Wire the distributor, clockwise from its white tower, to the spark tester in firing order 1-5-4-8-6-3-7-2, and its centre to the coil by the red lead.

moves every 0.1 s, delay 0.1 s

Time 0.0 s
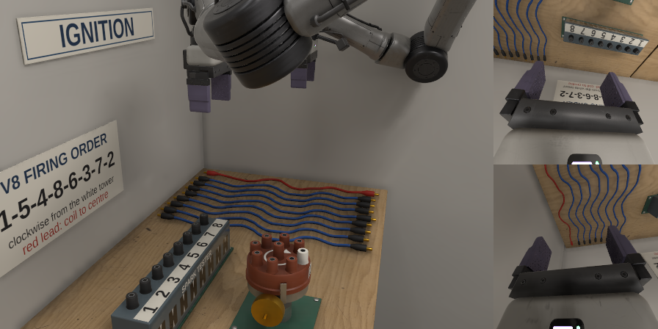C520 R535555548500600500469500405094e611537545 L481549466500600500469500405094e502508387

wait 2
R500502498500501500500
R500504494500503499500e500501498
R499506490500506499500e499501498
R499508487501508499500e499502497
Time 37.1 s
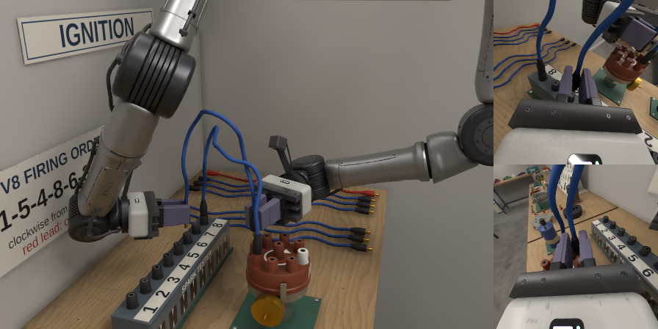C520 R501588423439509422421500562015e602554436 L470598452595509529529500404014e465526416

R501508501 L501508502
R500508500 L500508500
R500507500 L500507500
R500505500 L500505500
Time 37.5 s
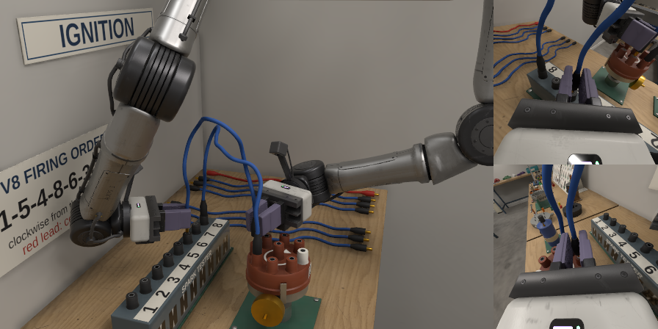C520 R501591423439509422421500562015e601554437 L470602452595509529529500404014e464528419

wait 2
R500502500
hold
L499502501
R501505500 L499504501
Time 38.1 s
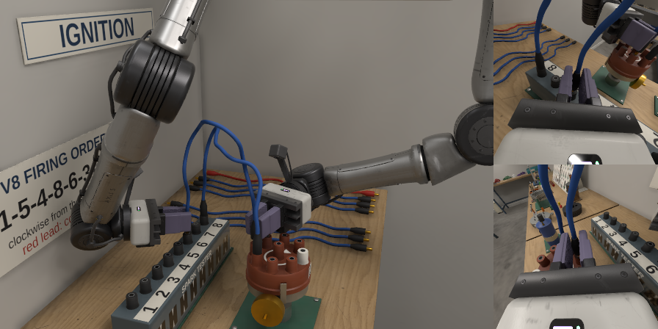C520 R501592423439508421421500562015e601554437 L470603452595508529529500404014e464529420

R501508500501500499500 L500507501500500502500
R503512500502500498500 L500508501499500503500
R505514500503500498500 L500508501
R506516500503500497500 L500509501499499503500
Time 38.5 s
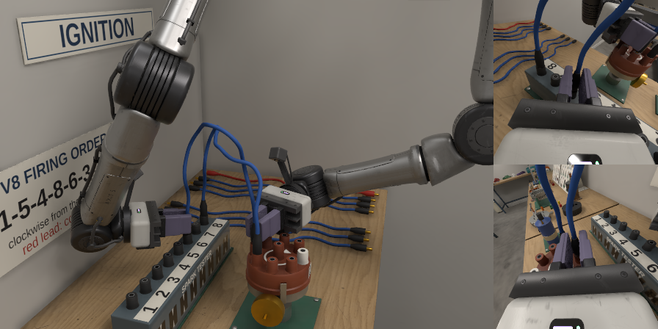C520 R501594423439509422421500562015e600554437 L470604452595509528529500404014e464530421

R507515501503500496500 L500509501499499504500
hold
R506514501
R504508500502500498500 L500505501499500502500
R501503500501500499500 L500503501500500501500
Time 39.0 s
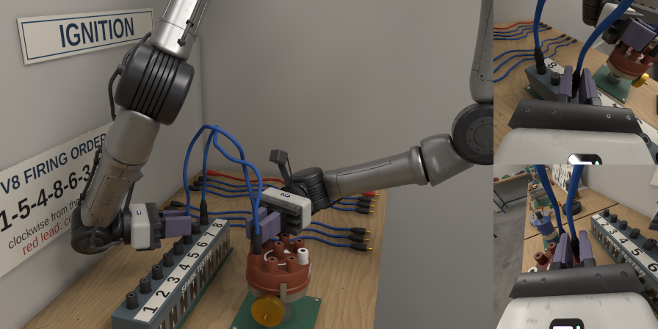C520 R501594423438508422421500562015e600554438 L470605452595508529529500404014e464530422

R500502500500500499500
L500502501
hold
hold
R500501500501500500510 L500501501500500501510
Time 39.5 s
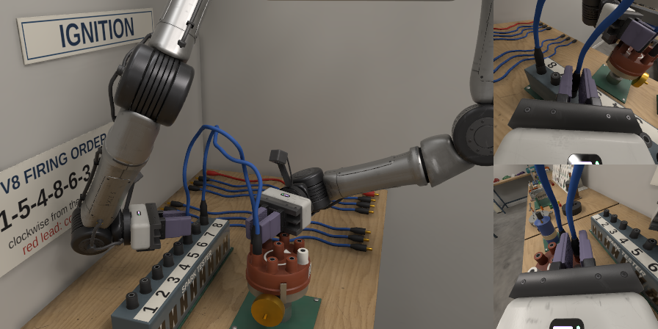C520 R501594423438508422421500562015e600555437 L470605452595508529529500404014e464531422

R500501500501500500508 L500501501500500501508
hold
R500501500500500499500
hold
R501500501 L499499499
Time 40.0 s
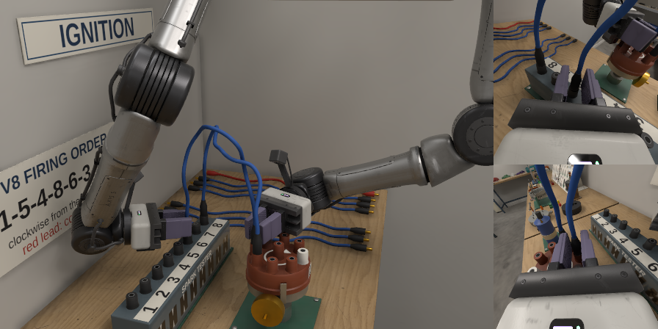C520 R501594423438509422421500562023e600554437 L470605452595509529529500404022e464531422

R504498505 L495498498500499501500
R508495511501501500500 L491496497500497502500
R514489519503502497500 L484490498499495506500
R521483527506505493500 L481485502499494510500
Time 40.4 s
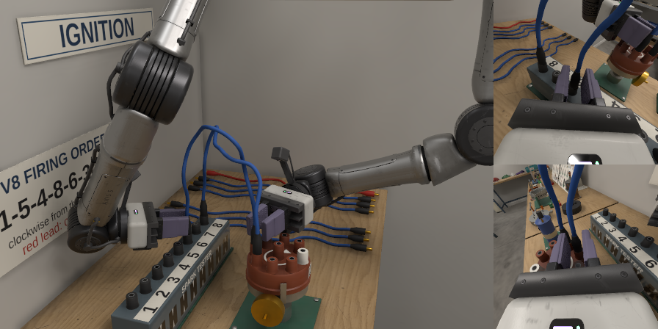C520 R503593425438509422422500562023e602555438 L468604452595510531531501405022e463529421

R528481537510509488500 L484483516499494516500
R535482544512513485500 L492484533500495520500
R539488549512516483500 L501488549501497521500
R540495550512517481500 L508494559501500521500
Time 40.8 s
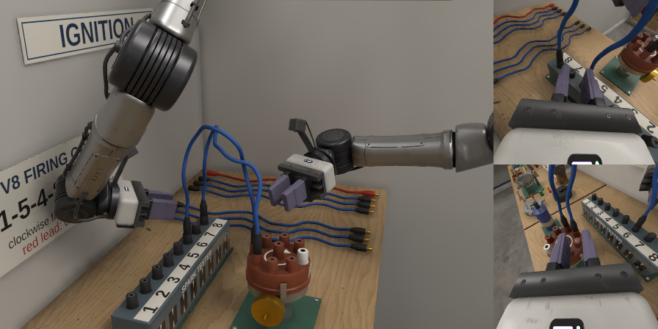C520 R515586441432530433431503572023e619554440 L461597459587531538537507408022e466521411

R539501550511517481500 L510498563501504521500
R538505549509517481500 L510501564500507521500
R537509549508517480500 L507503564499509522500e489518521
R538512550508518479506 L505504564499512524506e483522529
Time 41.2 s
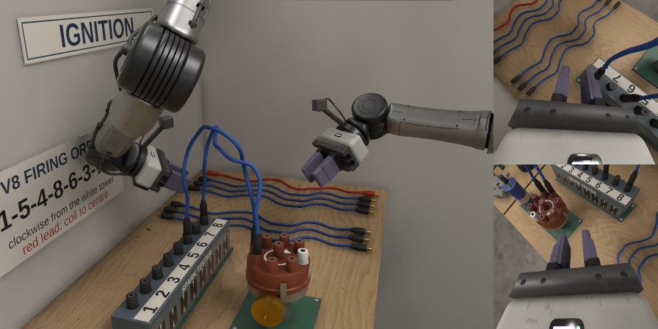C520 R532585462431559458453507588023e635550441 L465596485575557534528519406022e468523413

R538515551507518479500 L502506564498514525500e477525537
R537518551505518478500 L499508563496515526500e474527547
R536520553504518477500 L496510562495515527500
R535522554504518476500 L493511563496515527500
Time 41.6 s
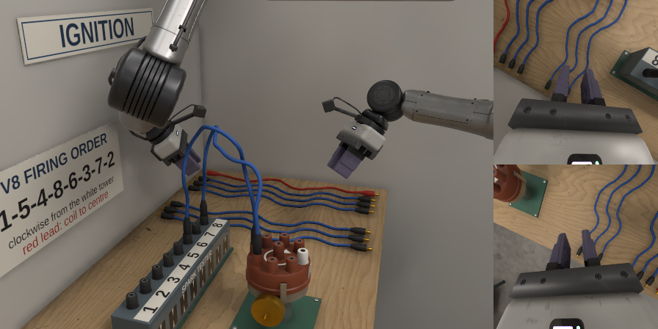C520 R549591484446582482481508598023e639549444 L467598512554582518500521402022e459534429

R534525552503517476500 L492514562496514526500
R531528551502517476500e484506526 L491517561496512525500
R528532549501517476500e480506531 L491522560497509523500
R524534545500515477500e476505532 L492526556499506520500
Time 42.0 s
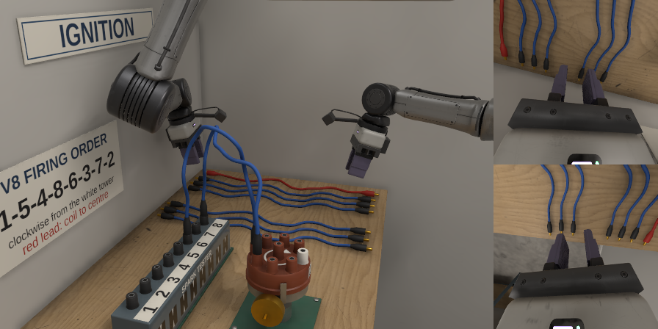C520 R564602507476597497510506599029e634551453 L464604540520598504474509404028e451544458

R518535535499512481500e475504528 L494529543500503516500
R512533524499509486500e478503522 L496529529500501512500
R507526512499505491500 L498525515500500508500
R503517505 L500518506501499504500
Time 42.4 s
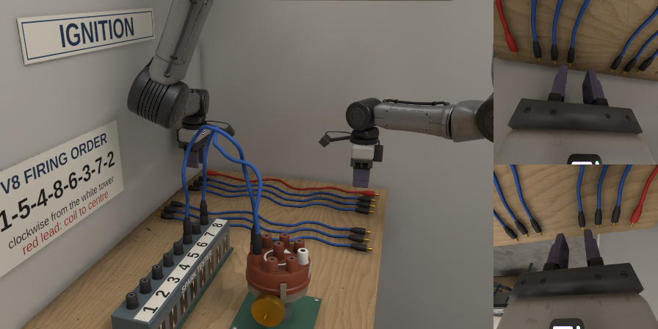C520 R572616523504600498530501595029e624553465 L461616560495600502467501406028e455549480

R500509501500500499500 L501509501
hold
hold
hold
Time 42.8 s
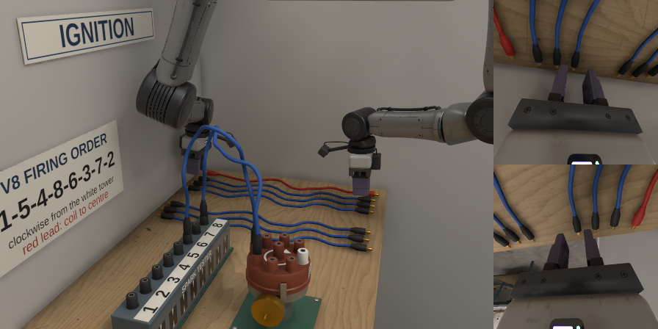C520 R573621525508600497532500595029e622553467 L461621562492600503468500405028e457550483

L500501499
hold
hold
hold
R501511500500501500500 L500511500
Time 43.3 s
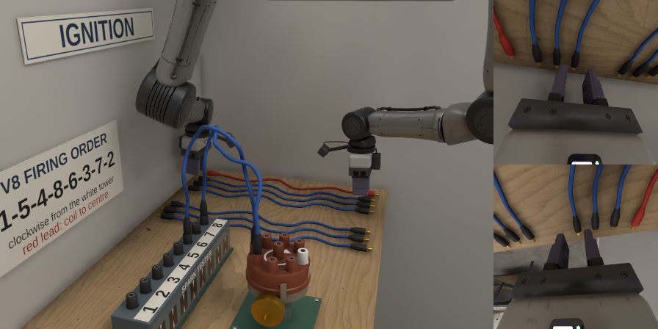C520 R573621525508600497532500595029e622553467 L461621561492600503468500405028e457550483

R501522500 L499522500
R500528499500501500500 L500528500
R500528500 L500528500
R500522500 L500522500
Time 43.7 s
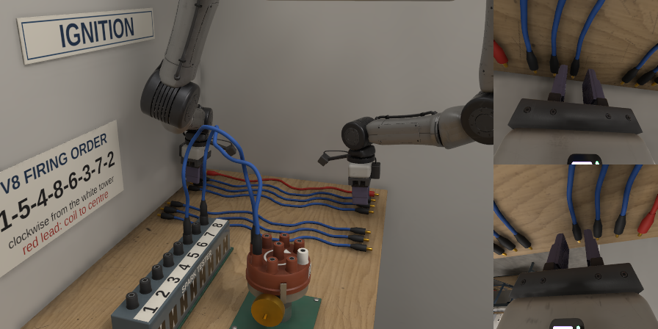C520 R573629525508600497533500595029e619553468 L461629562492600503468500405028e459550485

R500514500 L499514500
R500507500e499499504
L500502500
hold
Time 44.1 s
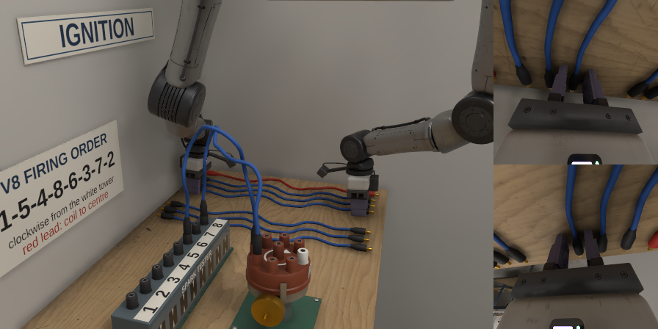C520 R573636525508600497533500594029e616553469 L460636561492600503468500405028e462551488

R500500500500500500472 L501500500500500500472
hold
hold
hold
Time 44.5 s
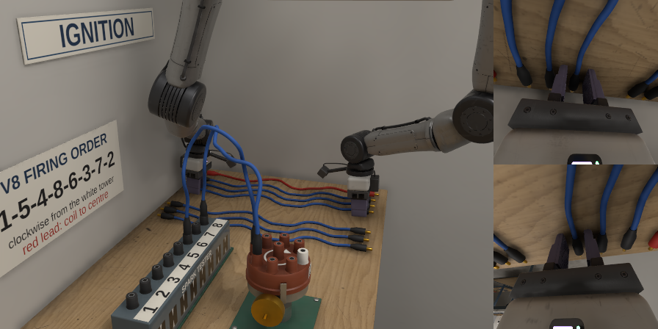C520 R574636525508600497533500594029e616553470 L461636561492600503468500405028e462551488

hold
hold
hold
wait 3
R499494500500500501500 L500494499500500499500
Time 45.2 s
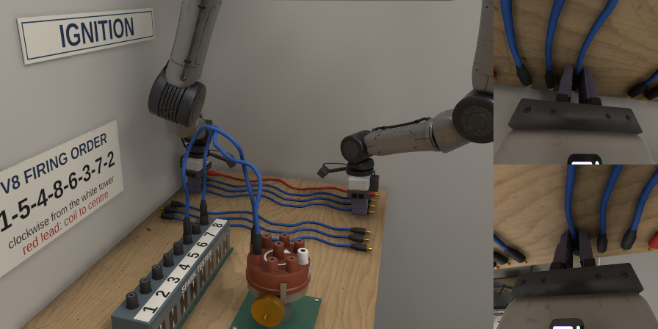C520 R573636525508600497533500594015e616553470 L461636561492600503468500405014e462551488

R498486499501500502500 L502486498499501498500
R497474495502499505500 L504475493498502496500
R495464491503499508500 L506464488496503493500
R492455483504499512500e528498474 L509455478494506490500
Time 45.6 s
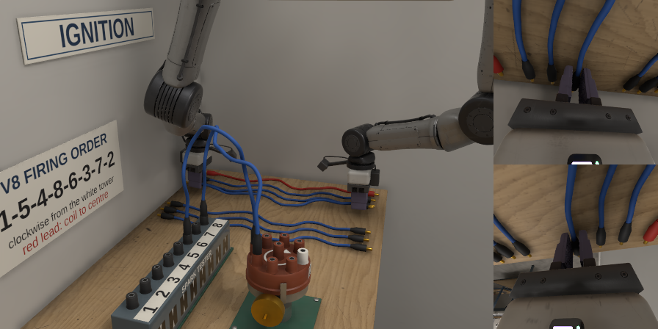C520 R572630524504600499532500595015e620553466 L462630560495600502467500406014e460550485

R488448477505499516500e531496469 L512450470492508488500
R486446470506498519500e530493463 L513449462491510486500
R484448464506497520500e527491460 L513451457490512485500
R482451460506497520500e525490460 L510455452489513486500
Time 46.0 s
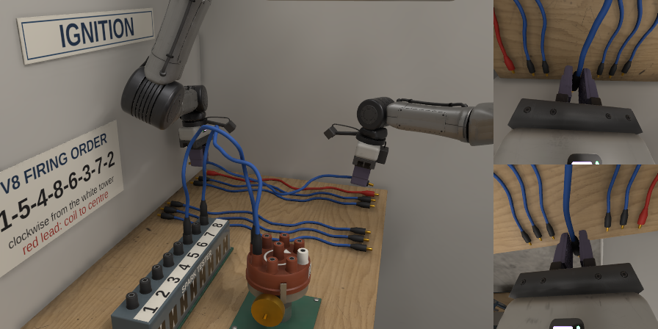C520 R568608515482598506530500595015e632552453 L466609548511599491456497410014e451547473

R481455456505497520500e522488459 L508459449489513486500
R479460451504496519500e518486459 L505466445490513488500e473476469
R477464448504496518500e515485459 L501472442490514489500e465468470
R475469445503496517500e512484460 L497479440491514490500e459460474
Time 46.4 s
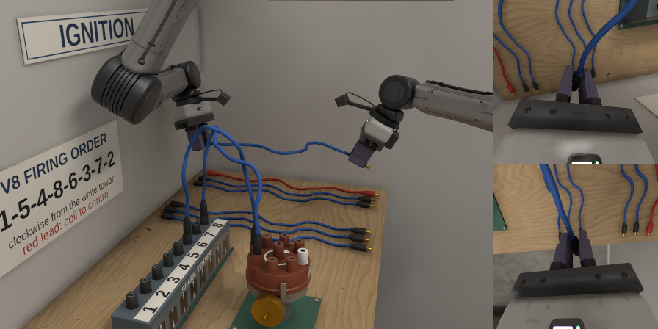C520 R560588496455588512526500597015e641547435 L470591526526593474439495421014e441539459

R474474443501496516500e509483460 L494485440491513492500e465459473
R473479442500496515500e505482462 L492491439491512493500e478464471
R474483441500495514500e503482464 L491496439491512494500e486469470
R474487440501495513500e502482466 L490500440491512495500
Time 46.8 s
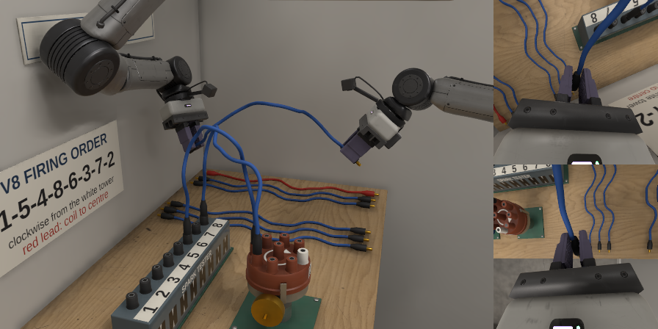C520 R549577471434575511520503598015e645539418 L467584500530585456424494436014e427522447

R473490440500496512500e500483469 L488504441490512495500
R472493440500497512500e498484472 L488507441489511495500
R472495441500497512500e497485476 L488510442488510494500
R472498441501498513500e495488480 L489512443487509494500
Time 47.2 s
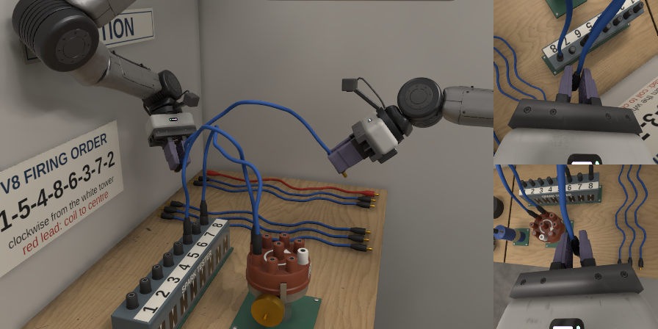C520 R537572445421561507513505599015e645532404 L463585474528574439413492451014e423511436

R472501442501499514500e493493485 L490514444485508493500
R471508446502501516500e490502495 L491516445484504491500
R470514453504503518500 L493517449482499488500
R472522467506506519500 L499515460481492486500
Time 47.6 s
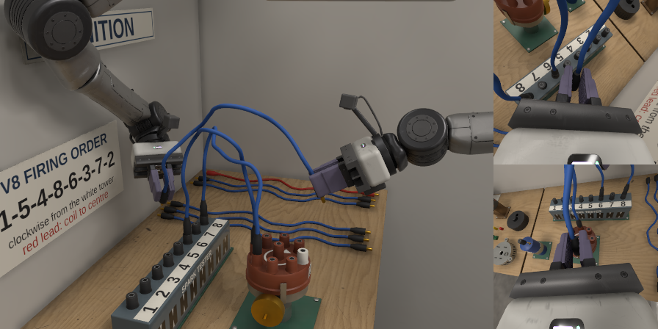C520 R524573420410542507511505599015e641529397 L458591449528556422408494462014e423507433

R476528483506508519500 L504512472481487486500
R479528496505507516500 L509509481482486487500e509520510
R480523502504505512500 L511507485483487488500e504518516
R482515504502503507500 L510504488488490492500e502513513
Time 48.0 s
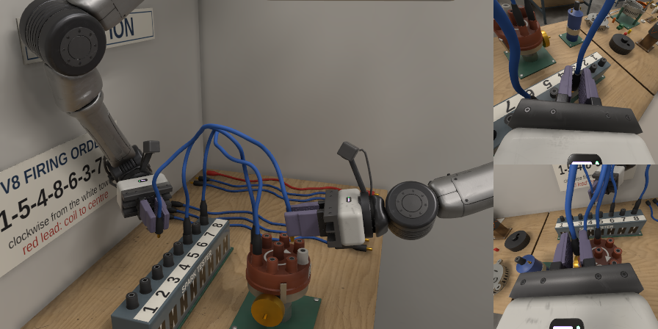C520 R513583410403516520520501598015e631540406 L459597435550524417414500449014e427515435

R486509503501501503500 L508503490493494496500e502507506
R493504502 L505502494
R498501501
L500499500500500500500
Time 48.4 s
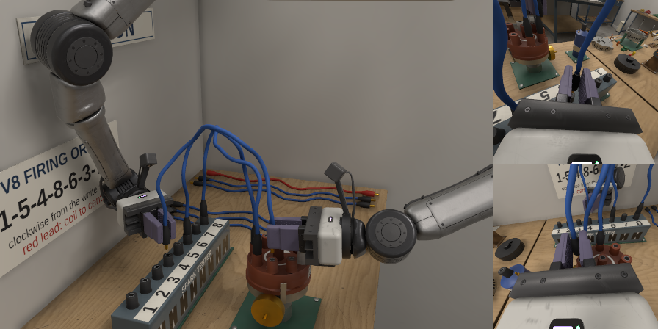C520 R507588411403508522523500597015e623544410 L463599430560509420420500440014e428519438

L500499500
hold
hold
hold
R500503500 L500504500
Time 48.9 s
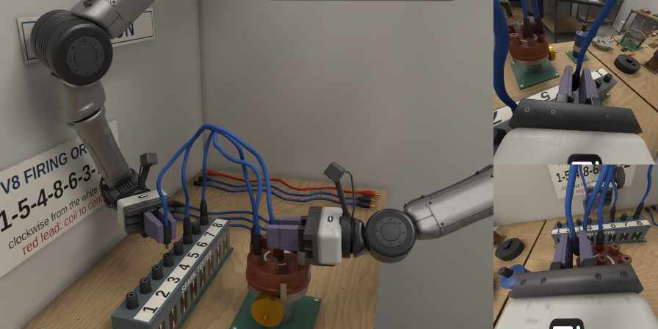C520 R507588411403509522523500597015e623544410 L463598431560509420420500440014e428518438

R500506500 L500507499
R500508501 L501508500
R500508500 L500508500
R500507500 L500506500
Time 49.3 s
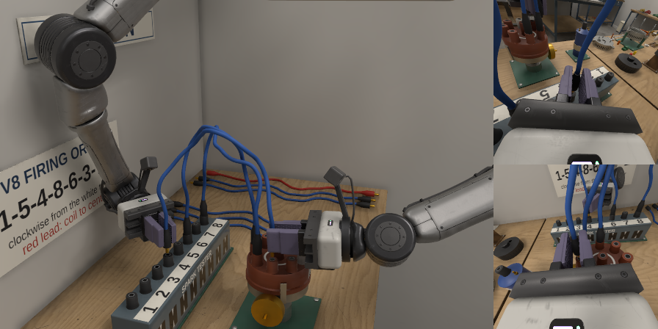C520 R507590411403509522523500597015e622545411 L463601430560509420420500440014e430520439

R500505500 L500505499
hold
hold
hold
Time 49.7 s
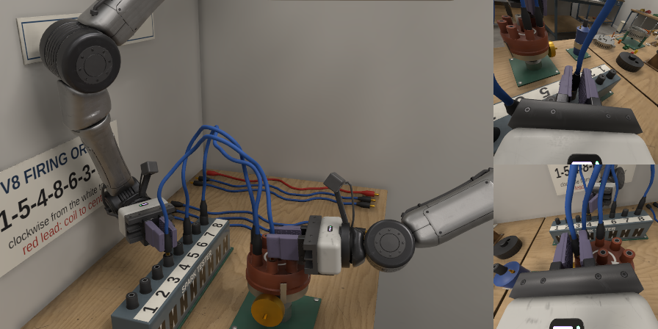C520 R507592411403508523523500597015e621545412 L463603430560508420420500440014e431522440

R500504500 L500504500
R501507500 L500507500501500501500
R502510500499499498500 L500508500502500502500
R504513499499499496500 L500509501503500502500
R505514499499499496500 L500509502503500502500
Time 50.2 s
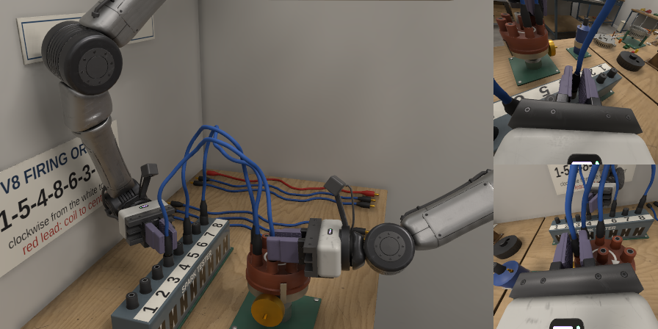C520 R507594411403508522522500597015e620546413 L463604430560509420420500440014e431523440

R506513499499499496500 L500507502502500503500
hold
hold
R503507499499500497500 L500504501501500501500
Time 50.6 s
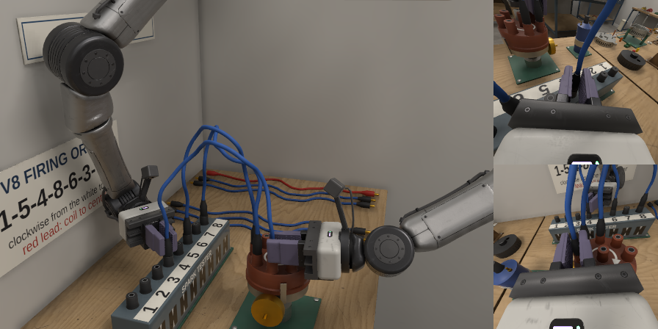C520 R507594411403508522522500598015e620546414 L463605430560509420420500440014e432523440

R501502500500500499500 L500502500500500500500
R500501500
hold
hold
R500500500500500500500 L500500500500500500500
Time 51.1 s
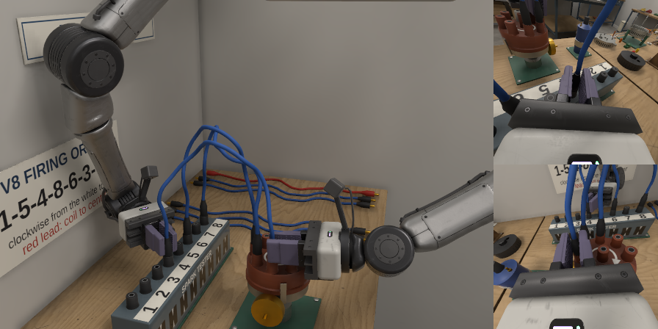C520 R507594411403508522522500597015e620546413 L463605430560508420420500440014e432524440

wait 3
R500500500500500500510 L500500500500500500510
R500500500500500500508 L500501500500500500508
R500501500
hold
hold
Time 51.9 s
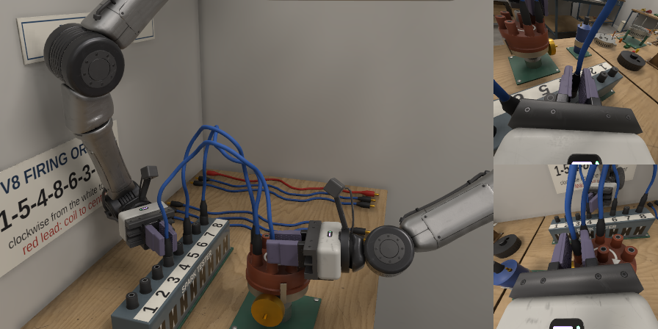C520 R507595411403508522522500597023e620546414 L463605430560508421420500440014e432524441

hold
R500500500
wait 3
R502499499 L499500501501500501500
R508497498500500499500 L497499503
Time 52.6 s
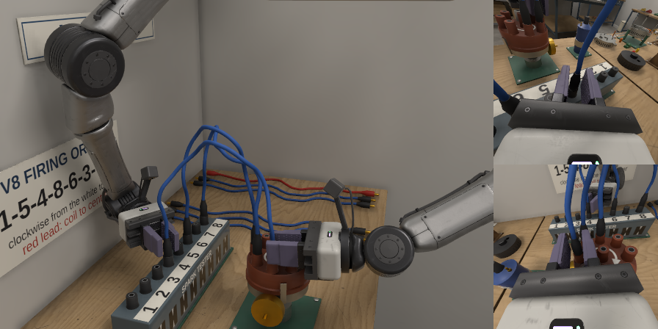C520 R507595411403508522522500598023e620546414 L463605431560509421420500440022e432524441

R515493498499500498500 L494497505503498504500
R523488500498499495500 L492497506508493510500
R528484507498498492500 L491498507514489516500
R532482519497497488500 L492503513520487521500
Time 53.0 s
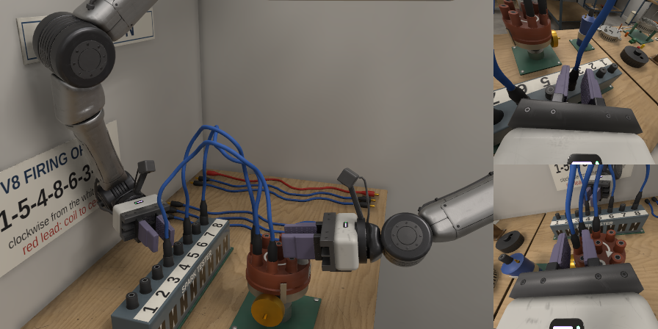C520 R515590411403514521521501598023e627543411 L460604433564522426425497434022e429519438

R533484533496497485500 L492508525523489523500
R532489545496497484500 L493513538523493521500
R531495555496497484500 L494516548522496519500
R530499559497497484500e517496508 L496516555519498517500
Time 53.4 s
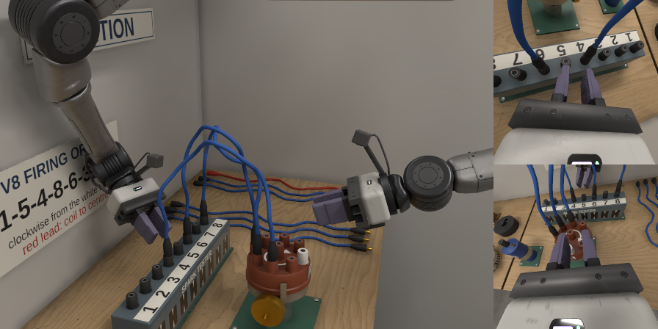C520 R529585427408537515517502599023e644535408 L457608446558564449435499424022e427508429

R528503559497498484500e511502514 L498513559516498515500
R527506560497500483500e506507518 L500509563514497513500
R527508561497501483506e502510522 L501505565513495511506e507519512
R526510559497502483500e498513525 L503502566511492510500
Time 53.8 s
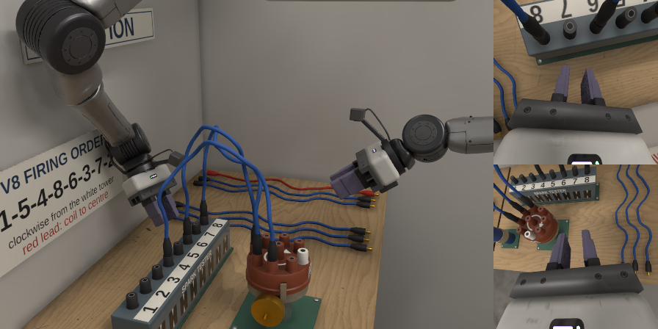C520 R542586453420559510515503599023e650535414 L456613472544584469438503422022e428512431

R525512557498502482500e495514527 L505499566509490509500
R524513557498502482500e492515530 L506496567508489509500
R524514556498503482500e491515533 L506495567508488509500
R524515554498504482500e489515535 L507495566507488508500
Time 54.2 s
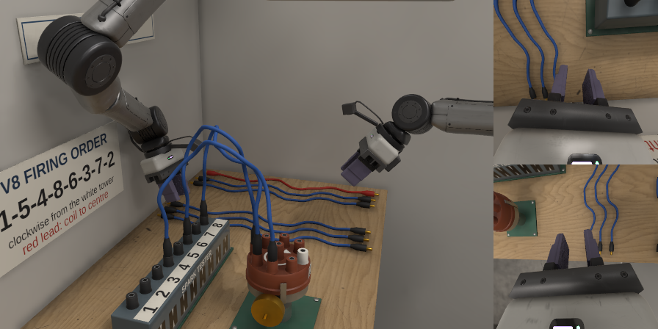C520 R553591478438578510519503598029e648541426 L458612501534593487450507414028e431522439

R524516553498504481500e487515537 L507494566506489508500
R523517553498503481500e485514540 L507494567505490509500
R522519554497503481500e483512543 L506497566505491509500
R522521553496504481500e481510545 L506500566504493510500
